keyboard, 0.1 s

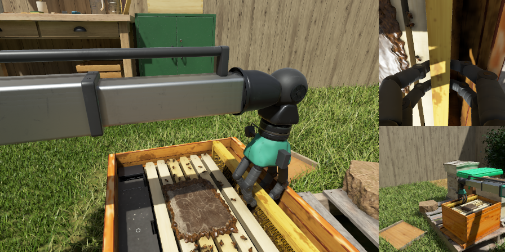R 154 347 398, -10 99 -3, 95 10 31, 20, tips 19 -19 144, 18 17 146, -18 16 146, -18 -19 146. Camera 785, 0 41 91, 100 0 0

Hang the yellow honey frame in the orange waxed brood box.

> f4 x15
